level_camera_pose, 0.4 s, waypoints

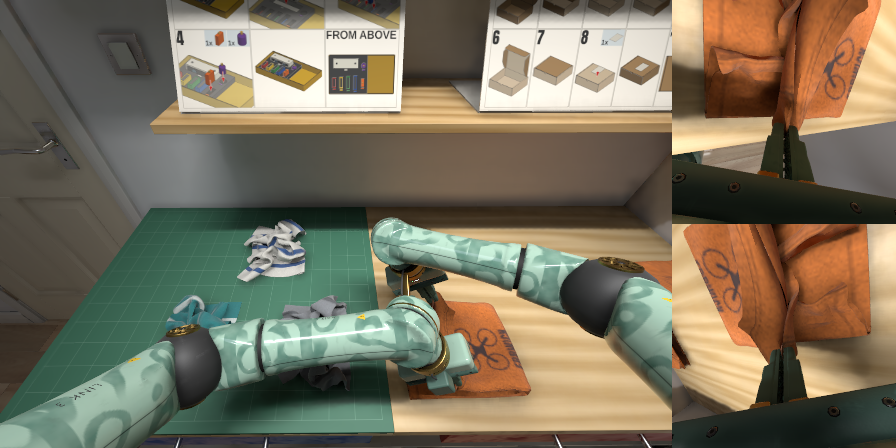R 212 551 355, 52 85 -1, -85 52 0, 2. L 208 550 184, 53 85 -1, 85 -53 0, 4. Base. Head 0 43. Camera 1408, 0 68 73, 100 0 0
R553638339552585499415552500002 L552638296553585499585447500004 B500500500 E500500

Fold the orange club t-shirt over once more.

R552639339557582499418557500004 L551639296558582499582442500005
